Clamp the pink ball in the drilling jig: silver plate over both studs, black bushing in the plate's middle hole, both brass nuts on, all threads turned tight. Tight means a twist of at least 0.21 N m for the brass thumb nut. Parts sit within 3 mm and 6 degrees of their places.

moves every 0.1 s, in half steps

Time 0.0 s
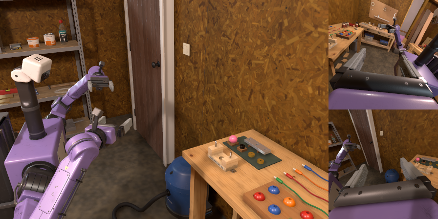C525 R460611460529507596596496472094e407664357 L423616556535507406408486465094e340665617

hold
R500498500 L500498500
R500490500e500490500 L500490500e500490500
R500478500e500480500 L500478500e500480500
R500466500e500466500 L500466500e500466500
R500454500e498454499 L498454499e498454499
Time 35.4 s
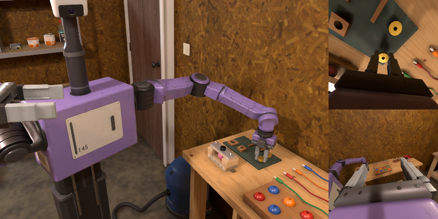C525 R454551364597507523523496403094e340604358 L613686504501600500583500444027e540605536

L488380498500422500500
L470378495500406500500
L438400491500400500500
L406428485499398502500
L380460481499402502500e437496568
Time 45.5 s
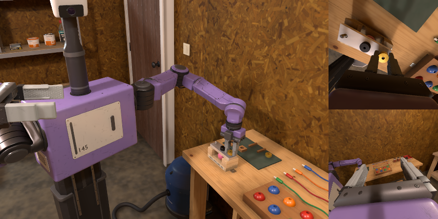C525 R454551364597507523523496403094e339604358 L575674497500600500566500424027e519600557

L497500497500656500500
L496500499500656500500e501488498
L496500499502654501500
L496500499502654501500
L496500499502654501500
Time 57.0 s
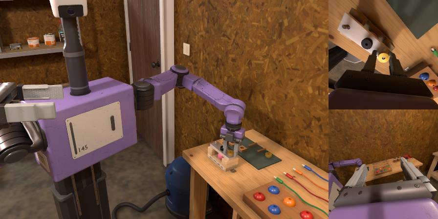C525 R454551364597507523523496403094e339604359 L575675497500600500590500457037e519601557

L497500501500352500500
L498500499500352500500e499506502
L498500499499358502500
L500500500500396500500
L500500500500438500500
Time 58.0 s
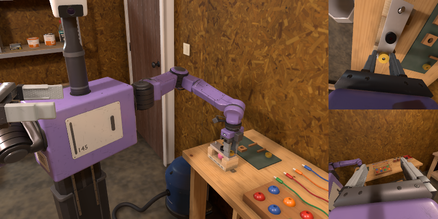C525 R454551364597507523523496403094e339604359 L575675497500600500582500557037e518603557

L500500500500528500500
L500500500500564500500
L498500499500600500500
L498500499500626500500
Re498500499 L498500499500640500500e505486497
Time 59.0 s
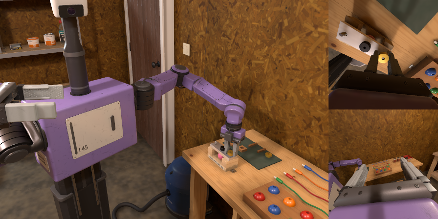C525 R454551364597507523523496403094e339604359 L575675497501600500570500428029e519600557

L497500497499650502500
L497500497502650501500e503486497
L496500499500650500500
L496500499502650501500
L494500498502650501500
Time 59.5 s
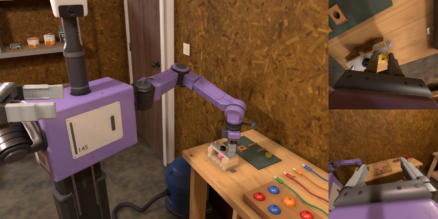C525 R454551364597507523523496403094e339604359 L575675497500600500478500402029e519598556

L494500498502650501500
L494500498500650500500
L496500499500650500500
L496500499500648500500e503490497
L496500499500648500500
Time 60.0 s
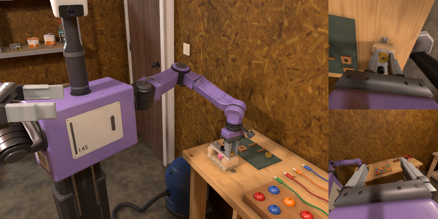C525 R454551364597507523523496403094e339604359 L575675497500600500407500465029e520598556

L496500501500650500500
L496500501502650501500
L496500501502650501500
L496500501500648500500e501490498
L496500501500648500500
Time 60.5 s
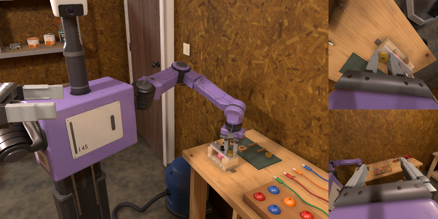C525 R454551364597507523523496403094e339604359 L575675497500600500419500559029e520596556

L496500501500648500500
L497500501500642500500
L497500501500604500500
L498500499500562500500
hold
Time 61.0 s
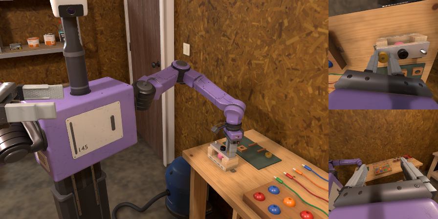C525 R454551364597507523523496403094e339604359 L575675497500600500487500599029e520595556

hold
hold
hold
L498500499500488500510
L498500499500472500508e501494498
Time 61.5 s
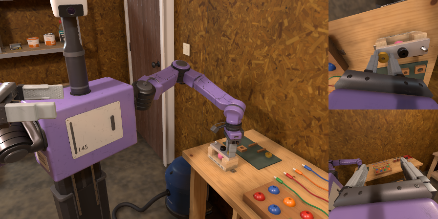C525 R454551364597507523523496403094e339604359 L575675497500600500491500600039e520595556

L498500499500434500500
L500500500500398500500
L501500498500370500500
L500500500500356500500
L500500500500350500500
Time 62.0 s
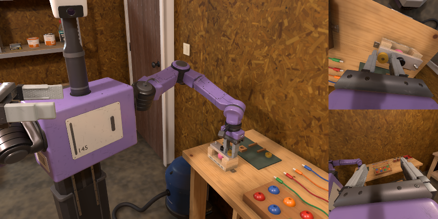C525 R454551364597507523523496403094e339604359 L575675497500600500441500581037e520595556

L500500500500348500500e503504499
L501500498500348500500
L501500498500348500500
L502500501500348500500
L502498501498348499500
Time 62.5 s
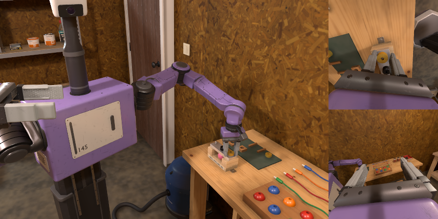C525 R454551364597507523523496403094e339604359 L575675497500600500401500483037e520597556

L501500503500350500500
L500500500500350500500e497502501
L500500500500348500500
L500500500500348500500
L502498501500348500500
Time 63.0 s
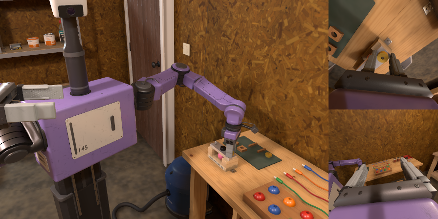C525 R454551364597507523523496403094e339604359 L575675497500600500453500412037e520598556

L499498502500348500500
L499500502500348500500
L499500502500348500500
L500500500500348500500e497504501
L500500500500348500500
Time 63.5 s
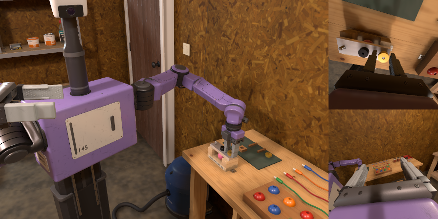C525 R454551364597507523523496403094e339604359 L575675497500600500558500419037e519600557

L498500499500348500500
L498500499500348500500
L497500501500348500500
L500500500500348500500
L500500500500348500500e502506501
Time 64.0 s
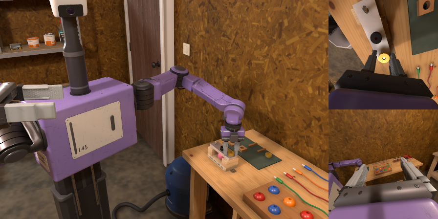C525 R454551364597507523523496403094e339604359 L575675497500600500600500506037e518602557

L500500500500356500500
L500500500500394500500
L498500499500438500500
hold
hold
